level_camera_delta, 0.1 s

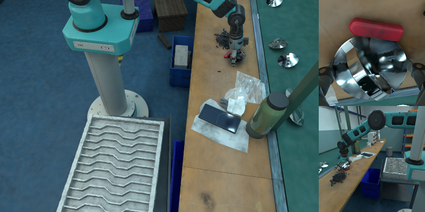R 388 821 837, 25 96 -11, 42 -1 91, 82, tips 0 -51 122, 19 87 108, 0 45 123, -19 87 108. Camera 1585, 0 83 55, 100 0 0

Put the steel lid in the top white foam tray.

R500500500500500500487t500502502i500498502m500493501r500498502
